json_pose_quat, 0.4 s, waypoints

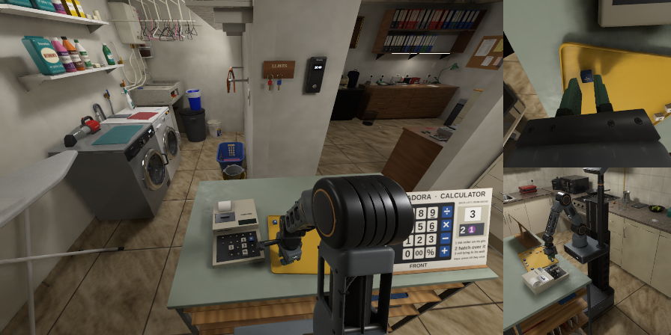R 368 0 39, -1 0 -100, 98 21 -1, 23. Base. Camera 28 159 702, 82 -7 -57, -9 -100 0
{"arm": {"position": [0.368, 0.000, 0.039], "rotation": [0.005, -0.628, -0.778, 0.002], "gripper": 0.023}, "base": [0.000, 0.000, 0.000]}

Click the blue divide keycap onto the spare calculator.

{"arm": {"position": [0.369, 0.001, 0.024], "rotation": [0.004, -0.634, -0.773, 0.003]}}
